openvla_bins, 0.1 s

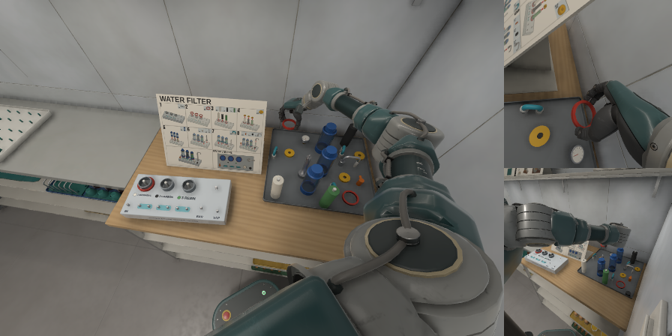R 162 -197 857, 1 56 83, -68 -61 41, 57, tips 15 9 124, 24 81 125, 6 81 125, -10 40 59, -21 40 54. Base. Head -27 56. Camera 725, 0 -56 -83

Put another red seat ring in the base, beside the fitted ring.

126 119 112 127 124 123 113 128 128 128 128 128 128 128 128 128 128 129 127 128 128 128 128 128 128 128 128
